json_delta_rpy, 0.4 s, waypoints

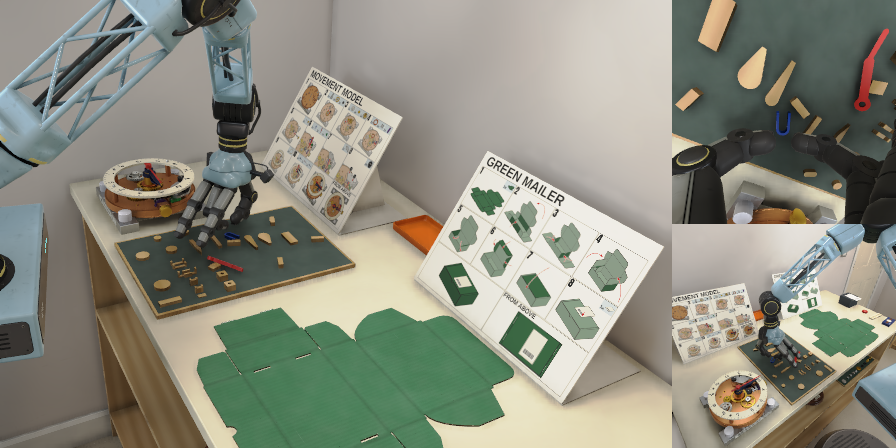R 533 360 41, -8 -6 -100, -76 -64 10, 16, tips 0 -21 158, 30 124 157, 0 18 160, -30 124 157. Base. Camera 290 -1028 804, 29 83 -47, 95 -31 5

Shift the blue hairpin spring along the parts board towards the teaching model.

{"arm": {"position": {"x": -0.8, "y": 0.1, "z": -25.3}, "rotation": {"roll": -0.3, "pitch": 0.3, "yaw": 0.2}, "grip": 0.11, "thumb": {"thumb_x": 0.0, "thumb_y": 0.2, "thumb_z": 0.1}, "index": {"index_x": 0.0, "index_y": -0.1, "index_z": 0.0}, "middle": {"middle_x": 0.0, "middle_y": 0.2, "middle_z": 0.0}, "ring": {"ring_x": 0.0, "ring_y": -0.1, "ring_z": 0.0}}, "base": {"forward": 0.1, "left": 0.0, "turn_left": 0.0}}
